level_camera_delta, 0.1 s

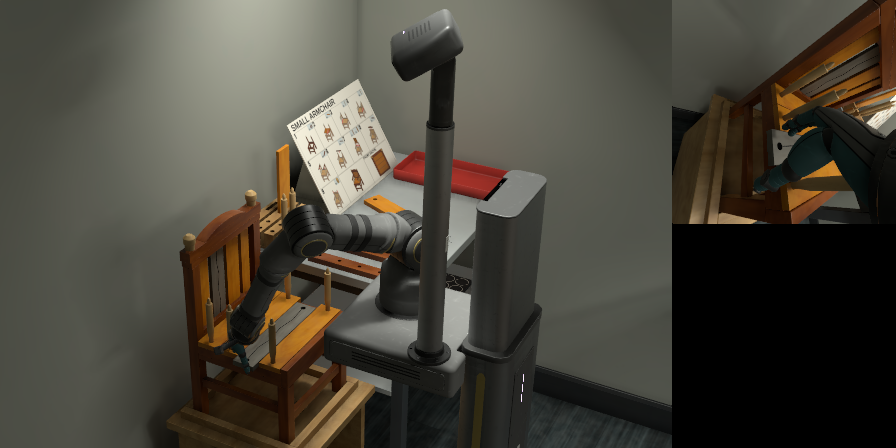R -222 1506 2128, 11 99 9, -36 -5 93, 75, tips 13 -4 105, 18 84 106, 3 84 106. Base. Camera 1782, 0 47 88, 100 0 0

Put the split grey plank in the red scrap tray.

R497502508505467491501t500499500i500500499m500500500
